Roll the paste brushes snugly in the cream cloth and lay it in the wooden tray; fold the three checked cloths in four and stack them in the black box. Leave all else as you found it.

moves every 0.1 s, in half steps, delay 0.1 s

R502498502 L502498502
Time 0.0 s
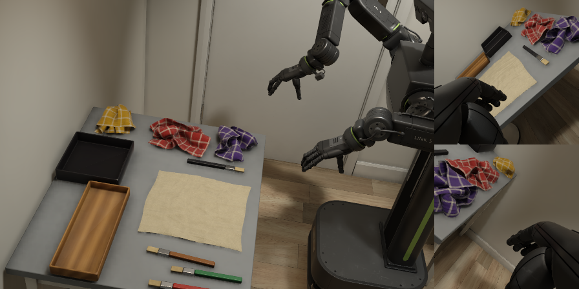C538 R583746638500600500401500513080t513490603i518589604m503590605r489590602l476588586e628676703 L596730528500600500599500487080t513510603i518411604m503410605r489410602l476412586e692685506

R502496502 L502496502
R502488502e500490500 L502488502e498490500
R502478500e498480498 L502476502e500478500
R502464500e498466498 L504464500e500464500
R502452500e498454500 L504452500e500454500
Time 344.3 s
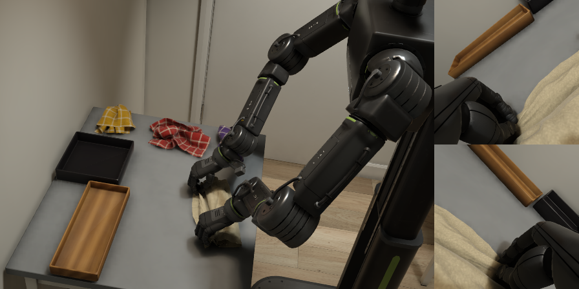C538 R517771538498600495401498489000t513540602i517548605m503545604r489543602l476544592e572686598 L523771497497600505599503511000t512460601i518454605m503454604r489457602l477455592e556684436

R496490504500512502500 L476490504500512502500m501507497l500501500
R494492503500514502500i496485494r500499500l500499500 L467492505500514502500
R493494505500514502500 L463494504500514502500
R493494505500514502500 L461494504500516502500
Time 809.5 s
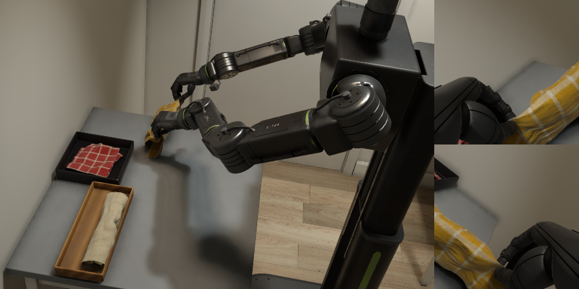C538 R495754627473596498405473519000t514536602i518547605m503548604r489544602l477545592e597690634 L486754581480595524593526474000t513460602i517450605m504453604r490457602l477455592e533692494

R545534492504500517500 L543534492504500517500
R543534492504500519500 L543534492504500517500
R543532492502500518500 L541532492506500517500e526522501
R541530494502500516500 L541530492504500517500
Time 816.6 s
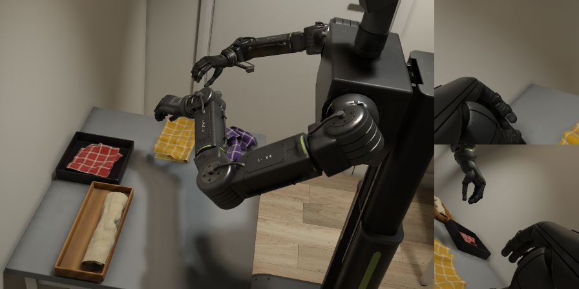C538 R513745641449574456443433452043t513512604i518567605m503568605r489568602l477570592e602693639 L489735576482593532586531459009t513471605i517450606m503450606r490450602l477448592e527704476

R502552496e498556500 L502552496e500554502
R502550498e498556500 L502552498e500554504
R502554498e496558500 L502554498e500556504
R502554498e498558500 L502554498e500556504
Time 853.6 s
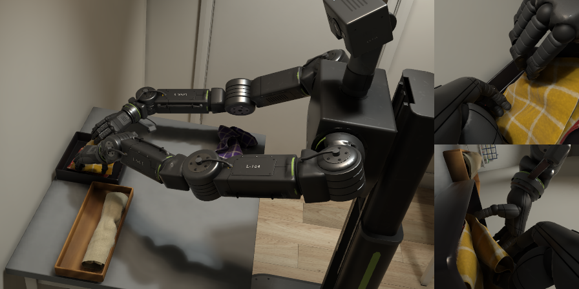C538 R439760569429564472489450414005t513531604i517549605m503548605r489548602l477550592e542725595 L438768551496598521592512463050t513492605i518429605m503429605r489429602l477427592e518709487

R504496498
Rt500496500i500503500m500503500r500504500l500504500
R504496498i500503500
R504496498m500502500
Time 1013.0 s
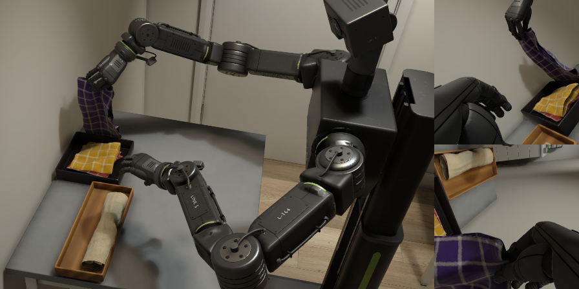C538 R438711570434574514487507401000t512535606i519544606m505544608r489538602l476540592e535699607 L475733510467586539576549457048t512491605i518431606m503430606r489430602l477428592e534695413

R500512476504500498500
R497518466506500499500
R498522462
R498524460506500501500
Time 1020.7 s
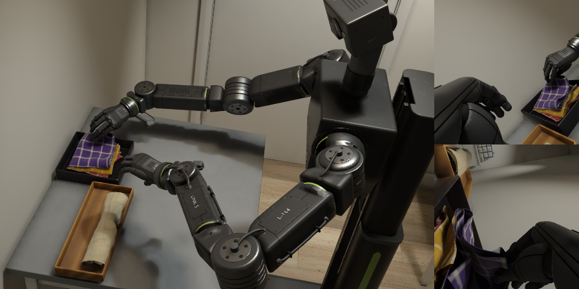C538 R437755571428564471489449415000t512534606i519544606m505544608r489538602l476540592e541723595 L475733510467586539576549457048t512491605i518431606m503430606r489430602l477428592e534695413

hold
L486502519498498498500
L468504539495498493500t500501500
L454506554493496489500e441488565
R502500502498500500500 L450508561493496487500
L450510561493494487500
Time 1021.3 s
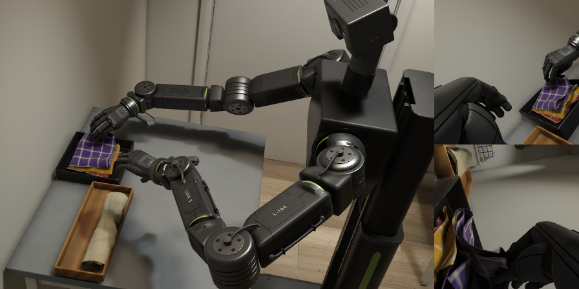C538 R437755571429564471489449415000t512534606i519544606m505544608r489538602l476540592e541723595 L471734514469588537578546457048t512491605i518431606m503430606r489430602l477428592e529695418

L452510560495494487500i500499500m500499500r500499500l500499500
R506498501 L452512558495494487500
L454514556495494487500
R504500502 L454514554493496487500
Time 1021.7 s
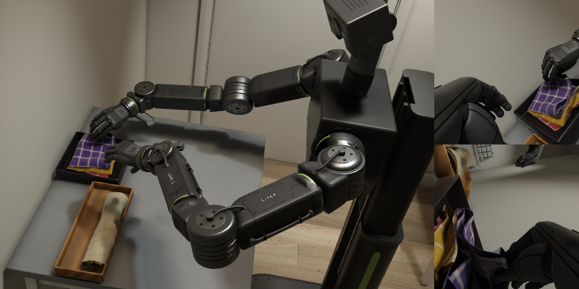C538 R437755571429563470489448415000t512534606i519544606m505544608r489538602l476540592e541723595 L463736523475591533582538458049t512492605i518430606m503430606r489429602l477427592e521693429

R504500502498500500500 L454514554493496487500e464486579
R504500500 L457516552493496487500e468482577
L459516550495494487500
R504500500 L459518550495494487500
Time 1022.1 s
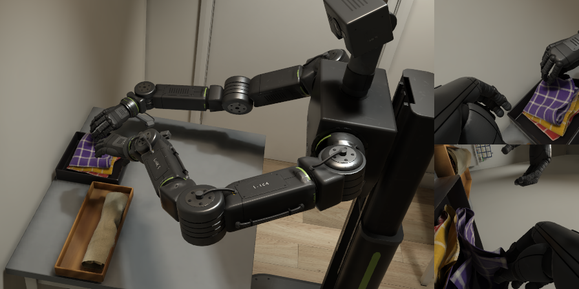C538 R437756571429563470489447416000t512534606i519544606m505544608r489538602l476540592e540723594 L456739532481594530586530459049t512492605i518430606m503430606r489429602l477427592e515691441

L459520550495494489500
R504500500498500502500 L459524550495496491500
L459526550497496492500
R504500500 L459530550497496492500
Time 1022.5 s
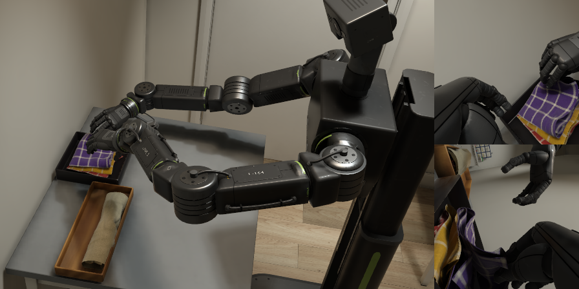C538 R437756572429563470489447416000t512534606i519544606m505544608r489538602l476540592e540723594 L450742539486595527589524460049t512492605i518430606m503430606r489429602l477427592e511690454

R504498500 L461530548497496492500
R506498503 L463532545497496492500
L468532539497496492500
R506500501498500500500 L475532532497496492500
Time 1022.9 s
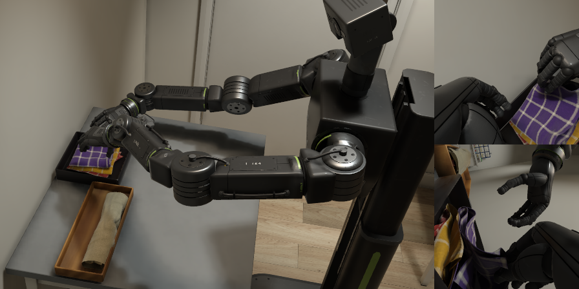C538 R437757572428563469489446416000t512534606i519544606m505544608r489538602l476540592e540722594 L442748548491597524591518462049t512492605i518430606m503430606r489429602l477427592e510692467

R504500500 L483532524497496494500
L488530517496496496500
R504498498 L493530513
L497530510
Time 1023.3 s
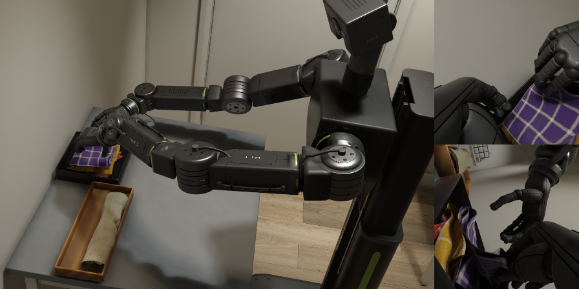C538 R437757572428562469489446417000t512534606i519544606m505544608r489538602l476540592e540722594 L438753552495597522592513463049t512492605i518430606m503430606r489429602l477427592e512696479

R506498499 L499530506
R506500499 L500528504
L500528502
L502528502
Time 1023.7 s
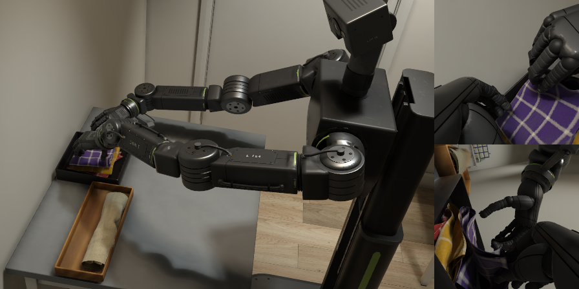C538 R437757573428562469489446417000t512534606i519544606m505544608r489538602l476540592e540722594 L437758554496597522592512464049t512492605i518430606m503430606r489429602l477427592e514699485

R504498498 L504528500500500500500
L504520500
L504510498
hold
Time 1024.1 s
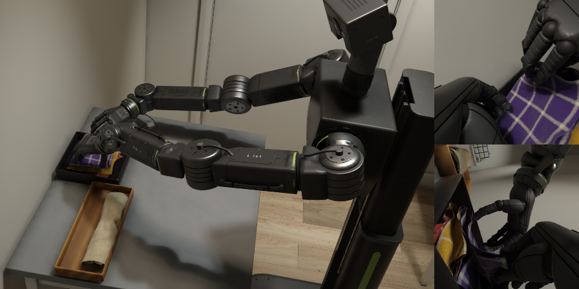C538 R437758573428562469489446417000t512534606i519544606m505544608r489538602l476540592e539722594 L437762554496597522592512464049t512492605i518430606m503430606r489429602l477427592e516702489

hold
hold
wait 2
R506496497 L507496495
R507494495 L507494495
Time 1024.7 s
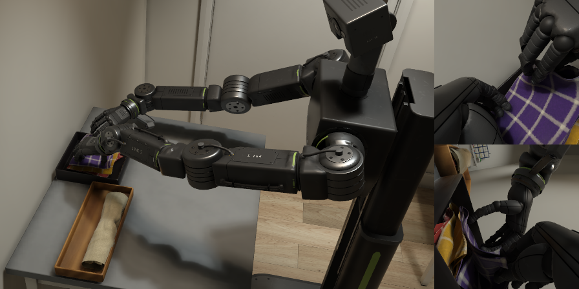C538 R437758573428562469489446417000t512534606i519544606m505544608r489538602l476540592e539722594 L437763555495597522592512464049t512492605i518430606m503430606r489429602l477427592e516703490

hold
hold
hold
hold
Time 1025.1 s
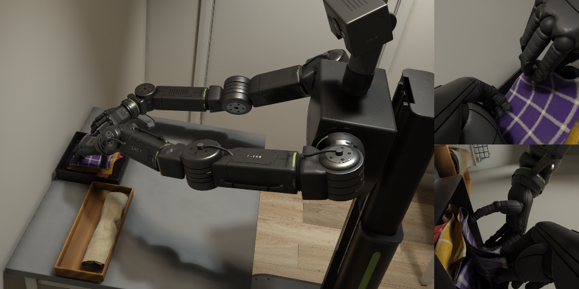C538 R438757572428562469489446417000t512534606i519544606m505544608r489538602l476540592e540722594 L437763554495598522592512464049t512492605i518430606m503430606r489429602l477427592e516702489

hold
L506500499
L506502499
L506504499
L504504498
L504504498
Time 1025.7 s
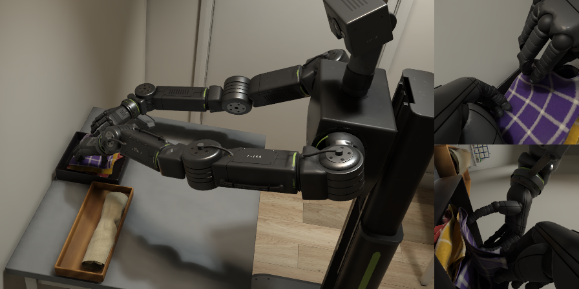C538 R438757572428562469489446417000t512534606i519544606m505544608r489538602l476540592e540723594 L437763555496597522592512464049t512492605i518430606m503430606r489429602l477427592e516703489

hold
L504502498
L506502499
L506504499
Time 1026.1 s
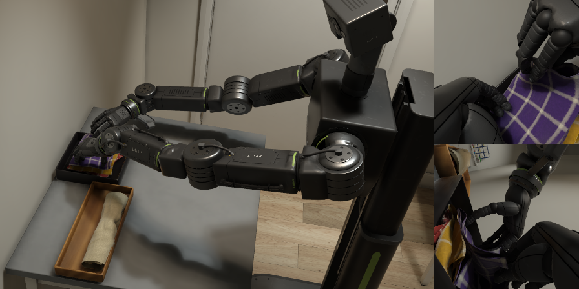C538 R438757572428562469489446417000t512534606i519544606m505544608r489538602l476540592e540723594 L437764555496597522592512464049t512492605i518430606m503430606r489429602l477427592e517703491

L506504499
L504504498
L504504498
hold
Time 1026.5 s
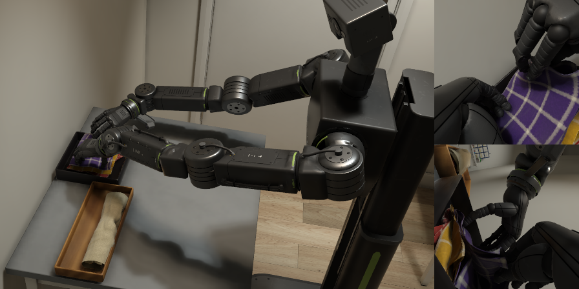C538 R438757572428562469489446417000t512534606i519544606m505544608r489538602l476540592e540723594 L437765555496598522592512464049t512492605i518430606m503430606r489429602l477427592e517704492

L506502499
L506502499
L506504499
hold
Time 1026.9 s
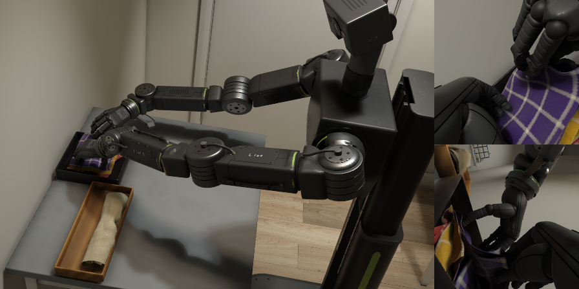C538 R438757572428562469489446417000t512534606i519544606m505544608r489538602l476540592e540722594 L437766555496597522592512464049t512492605i518430606m503430606r489429602l477427592e518704494

L506504497
Lt500501500
L506502499
hold
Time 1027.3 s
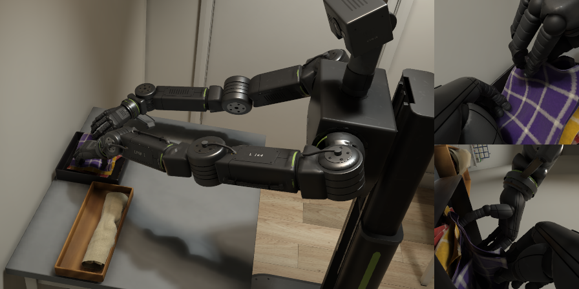C538 R438757572428562469489446417000t512534606i519544606m505544608r489538602l476540592e540722594 L437767555495598522592512464049t512492605i518430606m503430606r489429602l477427592e519705495

R504498498
L504500496
hold
hold
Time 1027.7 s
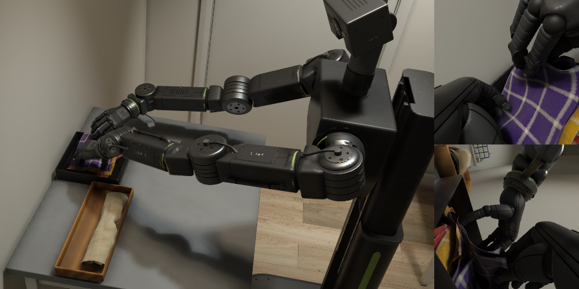C538 R438757572428562469489446417000t512534606i519544606m505544608r489538602l476540592e540722594 L437767556495598522592512464050t512492605i518430606m503430606r489429602l477427592e520705497

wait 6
Lt501500499
hold
hold
Rt503527489i498485494
Rt502518493i498490496m499494496r500503500l500503500
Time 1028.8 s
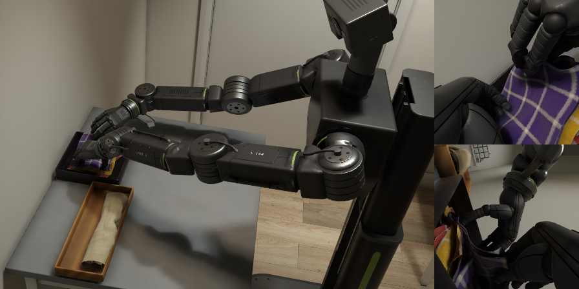C538 R438757572428562469489446417000t512534606i519544606m505544608r489538602l476540592e540722594 L437767556496598522592512464050t513492604i518430606m503430606r489429602l477427592e520705498

Rt501504497i500501499m499500497r500507500l500506500 Lt500500501
Rt501497498i502506500m499505498r500508500l500509500
Rt501497498i501508500r500507500l500506500
Rt501497499i501508500l500505500
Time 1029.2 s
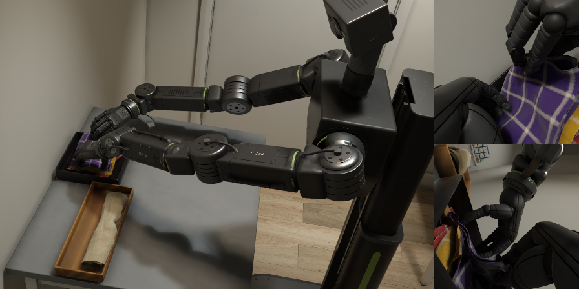C538 R438757572428562469489446417000t512533605i517545606m503545605r489544602l476545592e540722594 L437767556495598522592512464050t513493604i518430606m503430606r489429602l477427592e520705498

Ri500502499
Ri500498500
Rt500497501i500500499m500502500r500504500l500504500 Lt500499500
R504496498i500501500
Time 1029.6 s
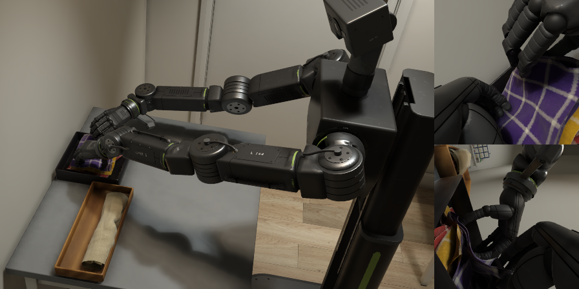C538 R438757572428562469489446417006t513530604i518549606m503549605r489548602l476550592e540722594 L437767556496598522592512464050t513492605i518430606m503430606r489429602l477427592e520705498

Rt500496500i500504500m500504500r500505500l501504500
R504496500t500497500i500504500m500504500l501503500
Lt499500500
hold
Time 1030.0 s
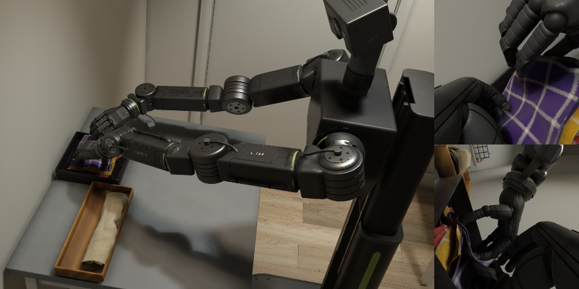C538 R438757572428562469489446417015t512526604i518553605m503553605r489554602l477555592e540722594 L437767556496598522592512464050t513492604i518430606m503430606r489429602l477427592e520705498

R504496498t500496500i500503500m500503500r500503500l500504500
R504494498
R504494500
R506494505
R509492511i500501500m500501500r500501500
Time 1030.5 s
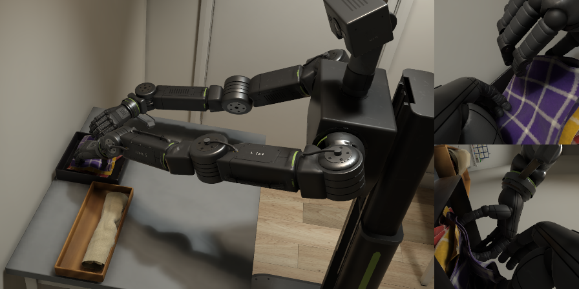C538 R438757573428562469489446417022t512522605i518556605m503556605r489557602l477559592e540722594 L437767556496598522592512464050t512492604i518430606m503430606r489429602l477427592e520705498

R512490519
R514486525
R515484528
R517482528502500500500t500499500i500501500m500501500r501501500l500501500
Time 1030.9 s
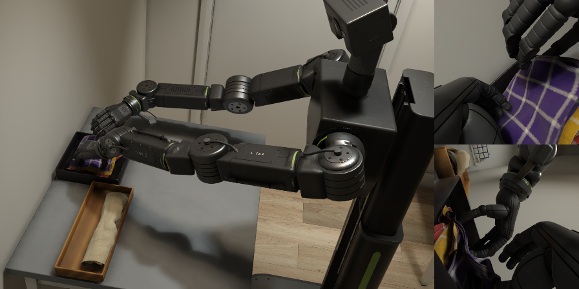C538 R439756575428562469489446417023t512522604i518557605m503557605r489557602l477559592e541723596 L437767556496598522592512464050t512492604i518430606m503430606r489429602l477427592e520705498

R519478528506500499500e519502534
R522472524512500499500r500501500 Lt500499500
R526466523516500498500l500501500
R530462521518500498500t500499500i500501500m500501500r500501500
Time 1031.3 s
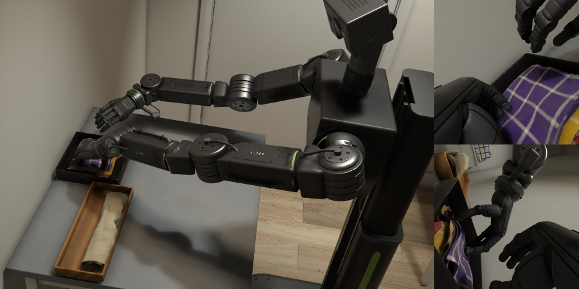C538 R441753580429564471489448415024t512521604i518558605m503558605r490558602l477560592e545724601 L437767556496598522592512464050t512492604i518430606m503430606r489429602l477427592e521705499

R534462519518500498500
R536464520518500498500t501497500i500502500m500502500r500502500l500502500
R540466518516500498500
R546468519516498498500t500497500i500503500m500503500r500503500l500503500
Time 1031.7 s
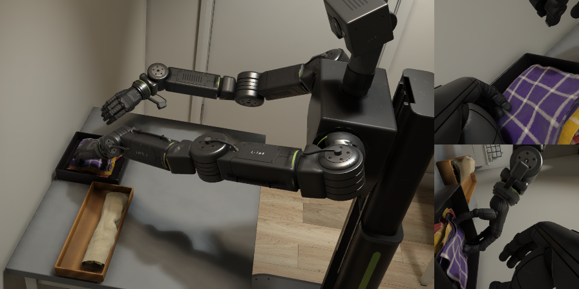C538 R446747584429567477488457411027t512520604i518559605m503559605r490560602l477561592e551726609 L437767556496598522592512464049t512492604i518430606m503430606r489429602l477427592e521705499

R553470517514498497500t500498500i500502500r500502500 Lt501500500
R559474516514498499500t500497500i500503500m500503500r500503500l500503500
R563476516514500499500t500498500
R561478512514500499500r500501500
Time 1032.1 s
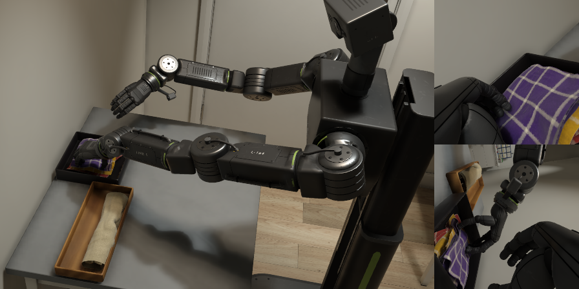C538 R453743587430570483488465407033t513517604i518562605m503562605r490563602l477564592e558725617 L437767556496598522592512464050t513492604i518430606m503430606r489429602l477427592e521705499

R545484509
hold
hold
Lt500500501
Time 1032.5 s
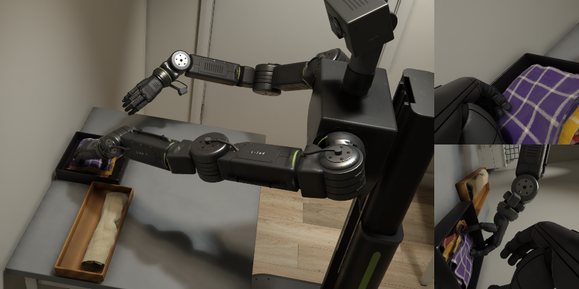C538 R461740589430571487487471405035t513516604i518564605m503564605r489564602l477565592e565725623 L437767556495598522592512464049t513492604i518430606m503430606r489429602l477427592e521705499

hold
hold
L506498497
Li500501500m500501500r500502500l500502500
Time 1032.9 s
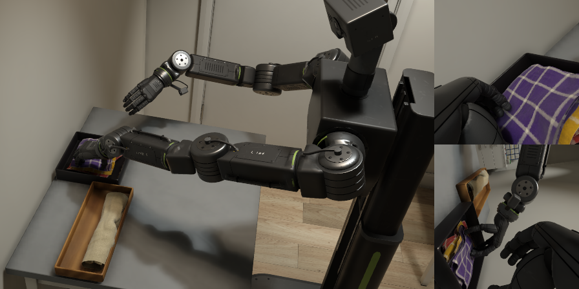C538 R461740590431571487487471405035t513516604i518564605m503564605r489564602l477565592e565725624 L437767556496598522592512464049t513492605i518430606m503430606r489429602l477427592e521705499

R500500498 Lt500493499i500505499m500503499r500506500l500506500
R498500498 Lt501486498i500508499m500505499
Lt501484497i500509499m500506499r500505500l499505500
Lt500490498i500507499m500507499r500507500l499507500
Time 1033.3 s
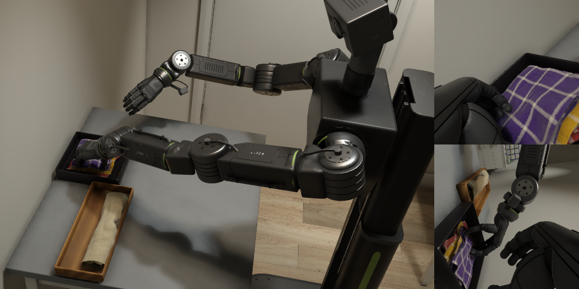C538 R461741590430571487487471405035t513516604i518564605m503564605r489564602l477565592e565725623 L437767556496598522592512464040t513486605i518435605m503432605r489434602l478433592e520705498

Lt500497500i500505500m500507500r500508500l500508500
Lt499502501r500508500l500507500
Lt500503501l500505500
Lm500503500r500504500l500504500
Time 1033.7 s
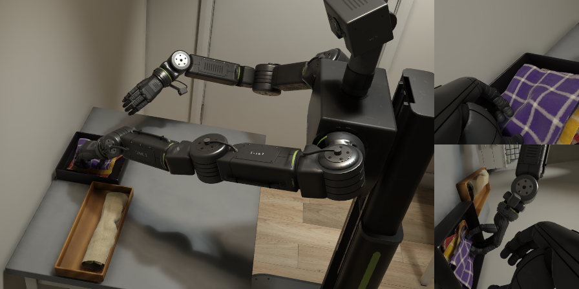C538 R461741590431571487487471405035t513516604i518564605m503564605r489564602l477565592e565725623 L437768556495598522592512464024t513477603i518441605m503439605r489441602l477440592e520705498

Lr500503500l500503500
hold
Lt499501500r500502500l500502500
Ll500501500
Lt499502500i500499500m500499500r500497500l500497500
Lt500503501i500496501m500496501r500492500l500492500
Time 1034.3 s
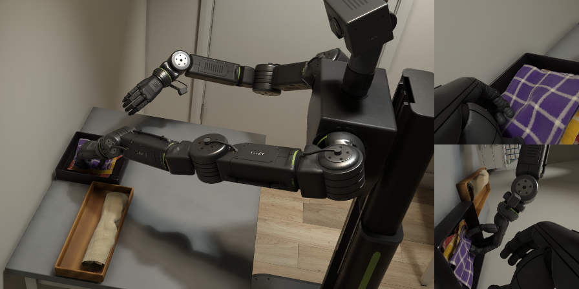C538 R461741590431571487487471405035t513516604i518564605m503564605r489564602l477565592e565725623 L437768556495598522592512464025t513480604i518442605m503443605r489447602l477446592e520705498

Lt500504501i500495501m500495501r501491500l500491500
Lm500496500r501493500l500493500
Lt500503500r500496500
hold
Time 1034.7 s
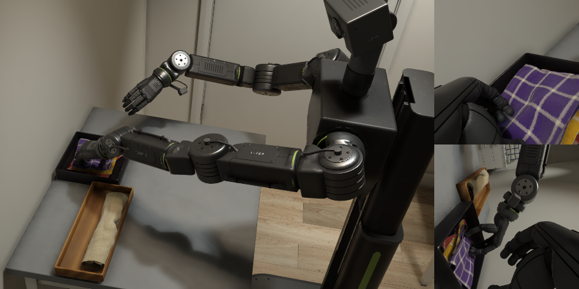C538 R461741590431571487487471405035t513516604i518564605m503564605r489564602l477565592e565725623 L437768556495598522592512464032t513483605i518438606m503438605r490439602l477437592e520705498

hold
Lt500504500i500498500m500498500r500498500l500497500
Lt500504500
Lt500504500
hold
Lt500505500i500497500m500497500r500497500l500498500
Lt500505500
hold
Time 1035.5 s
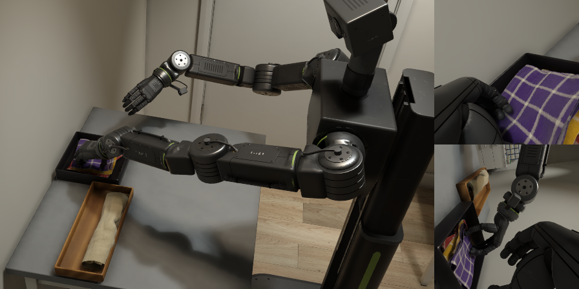C538 R461741590431571487487471405035t513516604i518564605m503564605r489564602l477565592e565725623 L437768556495598522592512464041t513488604i518434606m503434605r489434602l477432592e520705498

hold
Lt500505500i500498500m500498500r500498500l500498500
hold
Lt499506500i500496500m500497500r500496500l500496500
Lt499505500
L506496497t499505500m500498500
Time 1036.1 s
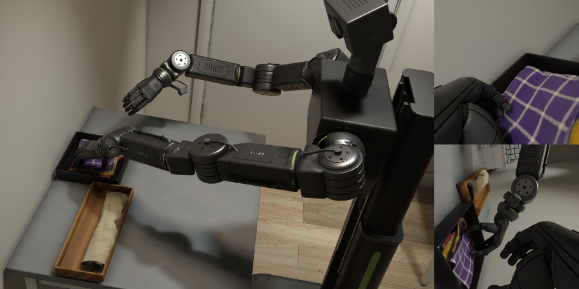C538 R461741590430571487487471405035t513516604i518564605m503564605r489564602l477565592e565725623 L437767556495598522592512464048t513492604i518431606m503431605r489431602l477429592e520705498

L507492495l500499499
L507486495r500499500l499498499
L505476492l500499500
L505466492t501495500i500501500m501501500r500505500l500503499
